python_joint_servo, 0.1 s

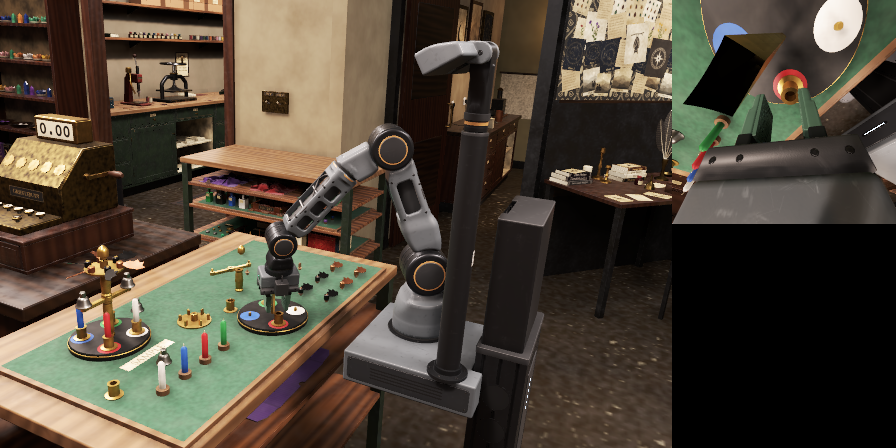R joints -29 13 126 -17 38 87, 395 149 89, 14 -13 -98, -70 -71 -1, 35. Torso joints 526. Base. Camera -301 1276 731, 41 -86 -30, -90 -44 4
arm.servo_j([-0.511, 0.234, 2.201, -0.296, 0.667, 1.522])
arm.gripper.move(0.035)
torso.move(0.526)
base.move(0.000, 0.000, 0.000)

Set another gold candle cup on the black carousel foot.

arm.servo_j([-0.526, 0.311, 2.058, -0.430, 0.737, 1.620])
arm.gripper.move(0.043)
